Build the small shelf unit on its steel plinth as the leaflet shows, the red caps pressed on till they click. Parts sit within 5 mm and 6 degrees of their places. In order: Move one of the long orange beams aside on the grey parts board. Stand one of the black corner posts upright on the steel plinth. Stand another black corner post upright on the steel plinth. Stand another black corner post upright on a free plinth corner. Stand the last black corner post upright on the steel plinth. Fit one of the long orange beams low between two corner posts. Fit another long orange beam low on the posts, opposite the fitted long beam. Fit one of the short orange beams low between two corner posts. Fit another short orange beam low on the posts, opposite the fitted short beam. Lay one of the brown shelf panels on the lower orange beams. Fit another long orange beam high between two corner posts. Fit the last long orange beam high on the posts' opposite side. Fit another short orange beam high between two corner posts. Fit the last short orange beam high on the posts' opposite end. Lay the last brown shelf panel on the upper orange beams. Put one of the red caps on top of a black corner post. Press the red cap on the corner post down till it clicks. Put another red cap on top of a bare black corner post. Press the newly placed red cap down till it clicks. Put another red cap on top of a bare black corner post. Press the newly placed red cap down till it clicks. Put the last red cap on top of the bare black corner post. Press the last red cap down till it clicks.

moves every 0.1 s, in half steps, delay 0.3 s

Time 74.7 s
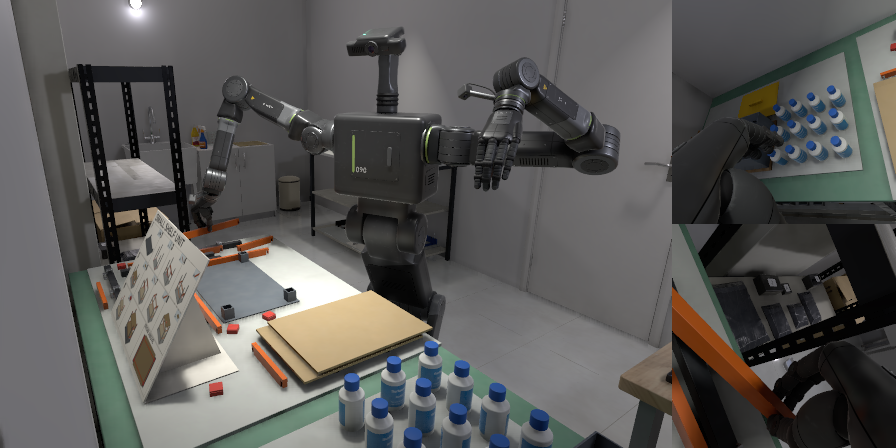C518 R386625642516597520411505546006t515537625i524557625m506557625r491541557l480538554e422508647 L581546478500600500552500586096t515512623i521394624m504394625r487393622l472396602e658538519

R519486481495444496500
R519484481497444495500
R522484482497444495500
R525484480497444495500
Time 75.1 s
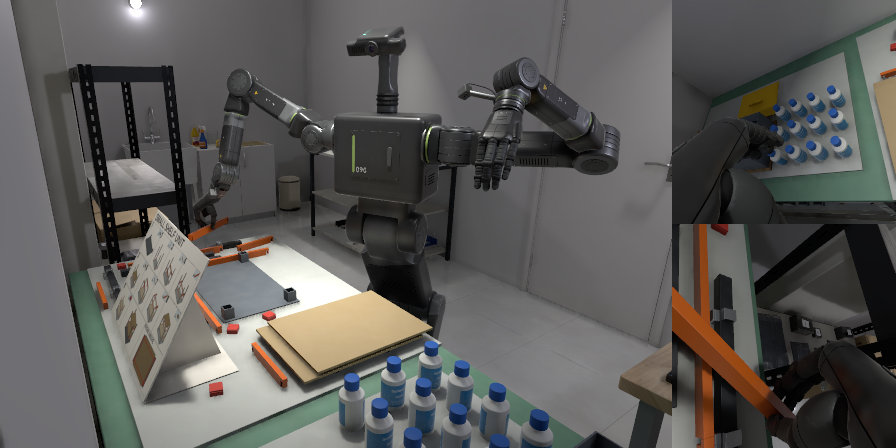C518 R389623639510597521401508508006t515537625i524557625m506557625r491541557l480538554e427502649 L581546478500600500552500586096t515512623i521394624m504394625r487393622l472396602e658538519

R527484479495446496500
R528482476495446496500
R530482477497444495500
R532484476498444497500
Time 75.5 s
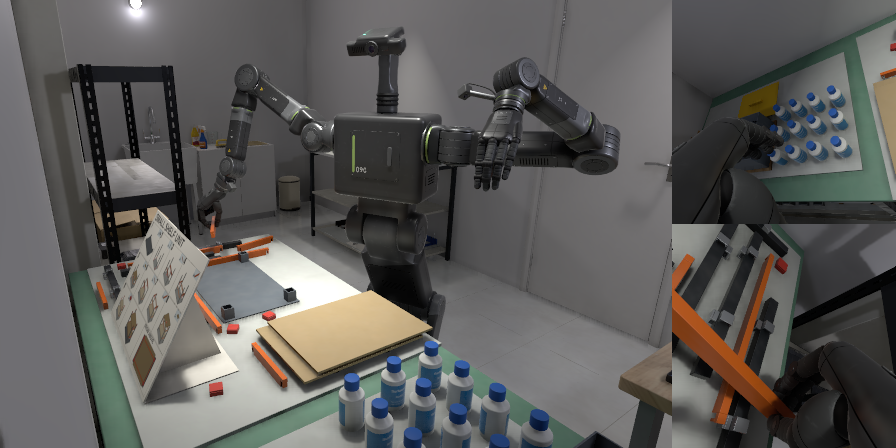C518 R394620636504597522406511469006t515537625i524557625m506557625r491541557l480538554e432498654 L581546478500600500552500586096t515512623i521394624m504394625r487393622l472396602e658538519

R535484477498444497500
R535484477497444495500
R537484476497444495500
R539484476497444495500
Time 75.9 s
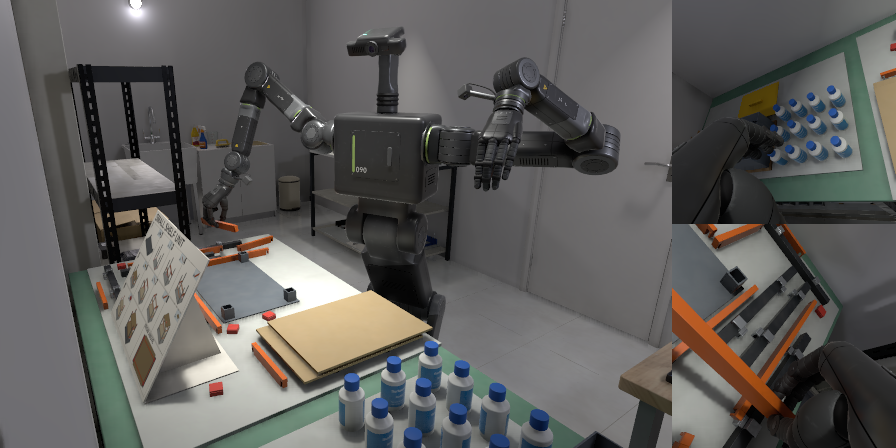C518 R400617632498598520425512435006t515537625i524557625m506557625r491541557l480538554e439497662 L581546478500600500552500586096t515512623i521394624m504394625r487393622l472396602e658538518

R541486475497446495500
R543486474495446496500
R544488476495444496500e531526540
R545490478495444496500
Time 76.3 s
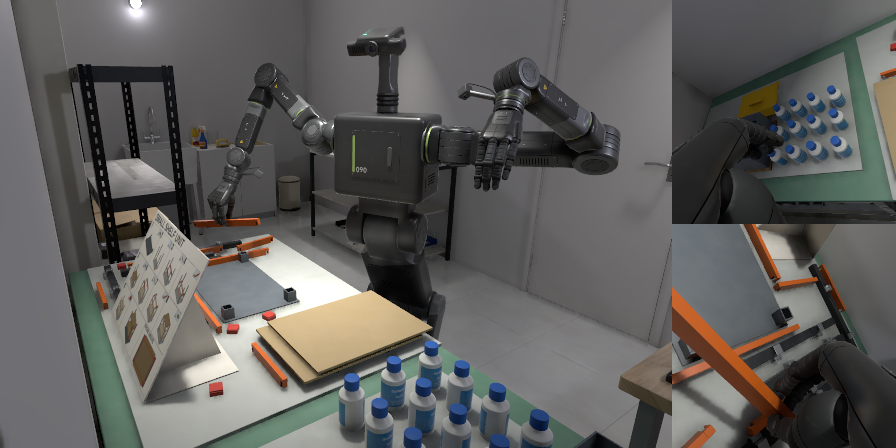C518 R408614627494598517456513411006t515537625i524557625m506557625r491541557l480538554e446498669 L581546478500600500552500586096t515512623i521394624m504394625r487393622l472396602e658538518

R547492477495444496500
R549494477493444497500
R549496477493444497500
R550498479493446497500
